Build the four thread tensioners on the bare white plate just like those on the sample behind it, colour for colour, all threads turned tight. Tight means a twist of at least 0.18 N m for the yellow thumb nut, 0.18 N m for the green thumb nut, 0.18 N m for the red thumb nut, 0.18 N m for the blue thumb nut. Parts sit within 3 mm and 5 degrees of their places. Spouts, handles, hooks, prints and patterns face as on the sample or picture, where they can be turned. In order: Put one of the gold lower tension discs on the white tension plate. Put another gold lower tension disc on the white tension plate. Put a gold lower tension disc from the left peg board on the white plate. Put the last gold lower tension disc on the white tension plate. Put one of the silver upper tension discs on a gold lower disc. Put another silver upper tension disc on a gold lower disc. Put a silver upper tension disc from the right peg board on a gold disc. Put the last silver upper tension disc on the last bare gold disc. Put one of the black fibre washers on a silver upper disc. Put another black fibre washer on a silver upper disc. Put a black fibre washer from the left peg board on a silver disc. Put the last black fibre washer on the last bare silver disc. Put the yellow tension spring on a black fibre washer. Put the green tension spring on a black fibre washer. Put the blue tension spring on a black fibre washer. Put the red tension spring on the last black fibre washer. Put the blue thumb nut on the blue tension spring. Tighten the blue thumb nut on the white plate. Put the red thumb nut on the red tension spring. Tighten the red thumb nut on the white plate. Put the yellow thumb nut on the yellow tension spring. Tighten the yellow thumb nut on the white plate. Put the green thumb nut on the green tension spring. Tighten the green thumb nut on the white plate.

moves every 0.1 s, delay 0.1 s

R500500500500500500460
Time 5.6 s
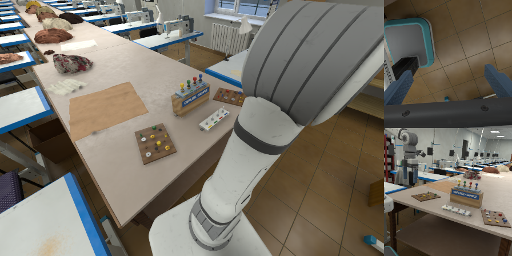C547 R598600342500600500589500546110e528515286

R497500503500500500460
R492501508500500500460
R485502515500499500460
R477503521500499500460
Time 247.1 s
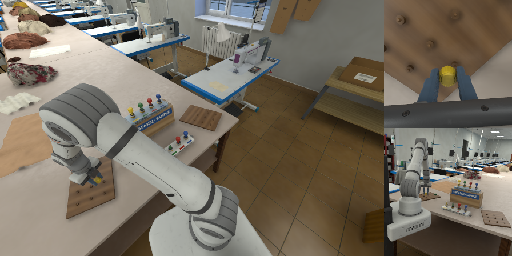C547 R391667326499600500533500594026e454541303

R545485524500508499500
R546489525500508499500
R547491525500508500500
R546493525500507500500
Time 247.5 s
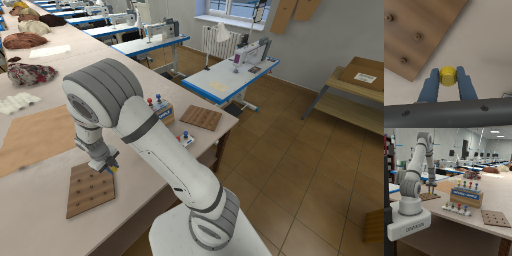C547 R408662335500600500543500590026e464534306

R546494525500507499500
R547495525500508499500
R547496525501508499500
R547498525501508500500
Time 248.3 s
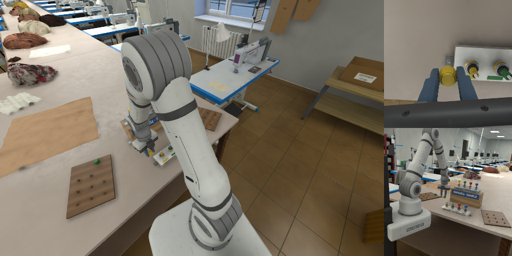C547 R451659357500600500563501578026e488526314

R521507512500507500500
R512508506501506500500
R504506502501504499500
R500503500500502499500
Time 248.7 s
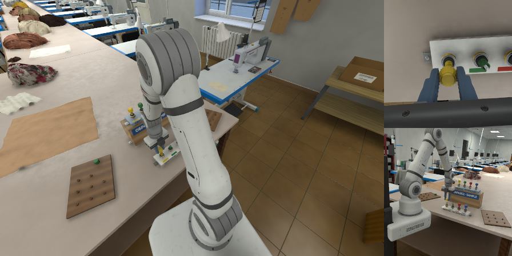C547 R459662361500600500571500571026e489527317

hold
hold
hold
hold
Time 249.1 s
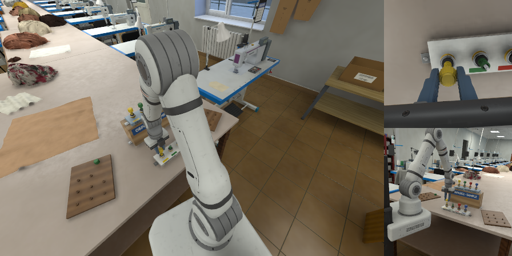C547 R458662361500600500571500570026e489527318

R500501500
R500502500
R500504500
R500504500
R500504500
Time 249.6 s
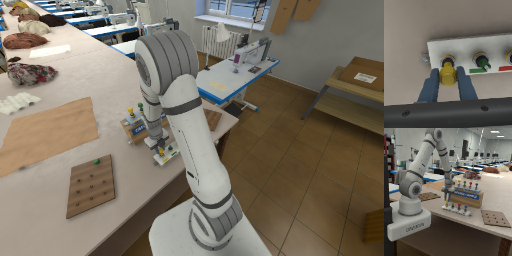C547 R458663361500600500571500570026e488527318

R500504500
hold
R500502499
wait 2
R500502499500519500500
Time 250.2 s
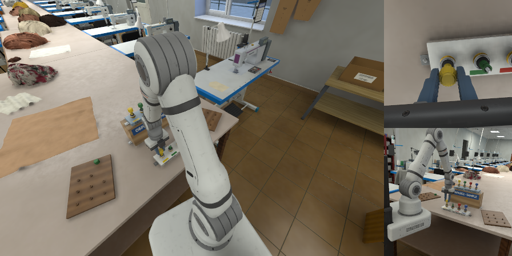C547 R458664361500600500571500570026e488528319

R500502499500538500500
R500502499500549500500
R500502499500554500500
R500501499500557500500
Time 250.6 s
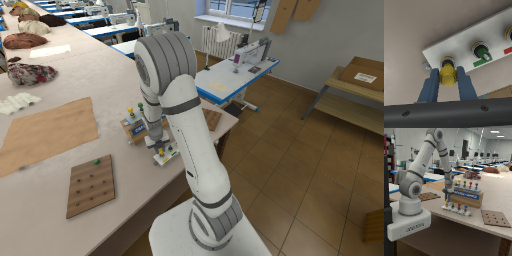C547 R458664361500600500598500521026e488528319

R500501499500557500500
R500501499500557499500
R499501499500557499500
R499501499500557500500
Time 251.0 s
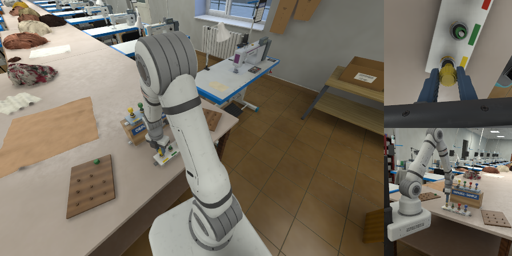C547 R458664361500600500587500450026e488528319

R499501499500556500500
R499501499500556500500
R499501500500557500500
R499501500500557500500
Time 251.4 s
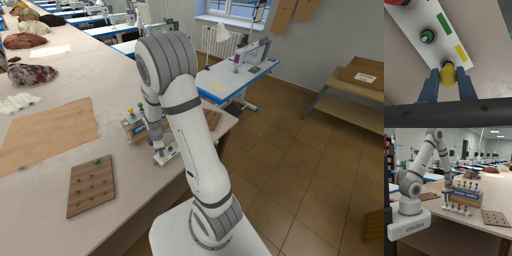C547 R459664361500600500511500401026e488528319

R499501500500555500500
R499501500500547500500
R499501500500535499510
R499501500500520500504
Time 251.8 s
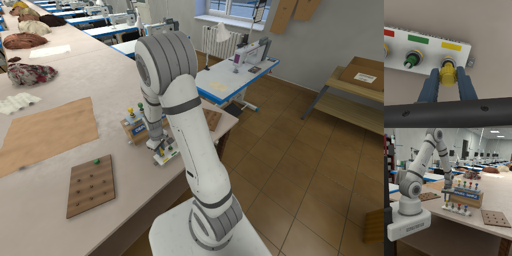C547 R459664361500600500441500419026e488528319

hold
hold
hold
R500499500
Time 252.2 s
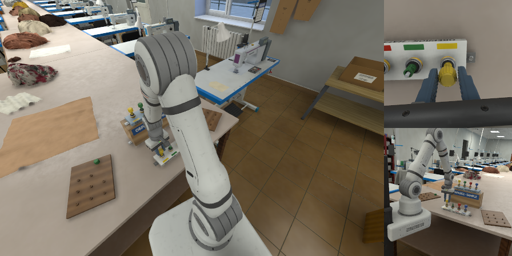C547 R458665361500600500433500426030e488528319

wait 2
R500500500500475500500
R500500500500451500500
R500500500500442500500
R500499500500441500500
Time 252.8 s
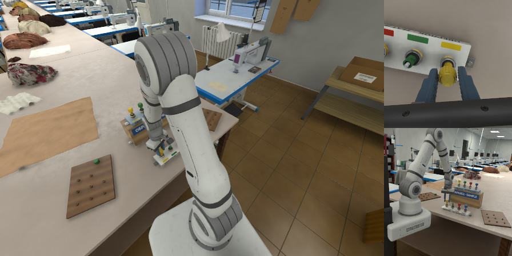C547 R458665361500600500473500404030e488528319

R500499500500440500500
R500500500500440500500
R500500500500440500500
R500500500500440500500
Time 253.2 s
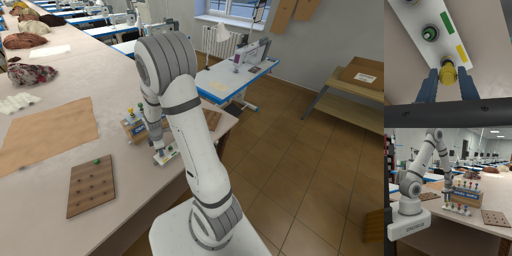C547 R458664361500600500558500419030e488528319

R500500500500441500500
R500500500500441500500
R500500500500440500500
R500500500500440500500
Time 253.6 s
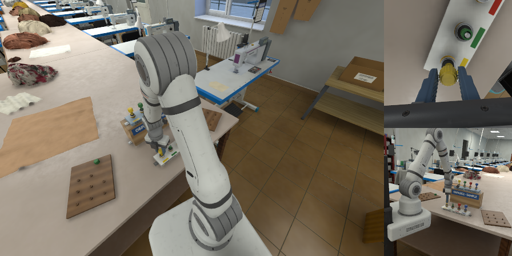C547 R458664361500600500600500494030e488528319

R500500500500441500500
R500500500500441500500
R501500500500440500500
R501499500500440500500
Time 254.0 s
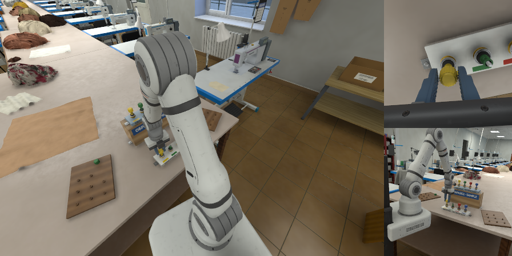C547 R458665361499600500575500566030e488528319

R500499500500441500500
R500500500500441500500
R500500500500440500500
R500500500500440500500
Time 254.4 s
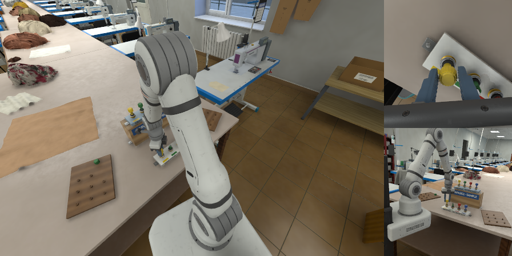C547 R459664361500600500485500599030e488528319

R500500500500441500500
R500500500500441500500
R500500500500440500500
R500500499500440500500
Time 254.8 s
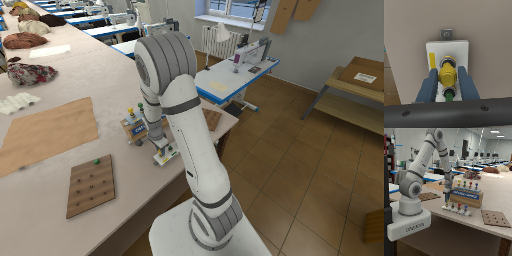C547 R458665361500600500420500560030e488528319

R500500499500440500500
R500499500500444500500
R500499500500463501500
R500500500500483501489
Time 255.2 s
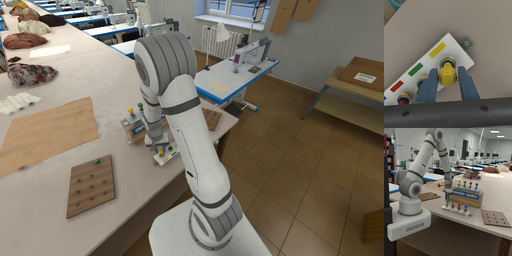C547 R458664361500600500403500477030e488528319

R500500500500494500500
hold
hold
hold
